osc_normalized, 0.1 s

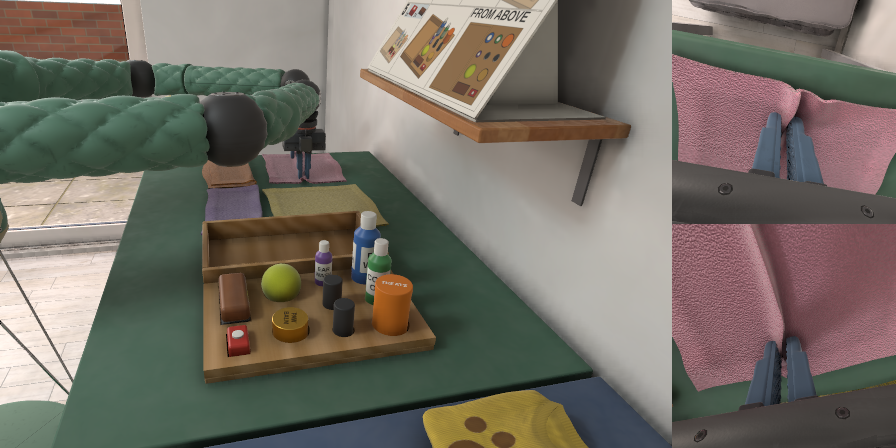R 825 298 17, 0 0 -100, 100 -5 0, 8. L 834 477 17, 0 -1 -100, 100 -5 0, 8. Base. Camera 587 -893 460, 24 86 -44, 97 -25 4

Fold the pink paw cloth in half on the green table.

[-0.020, -0.001, 0.032, -0.002, 0.003, 0.001, 0.87, -0.022, 0.000, 0.030, 0.000, 0.000, 0.000, 0.88, 0.000, 0.000, 0.000]
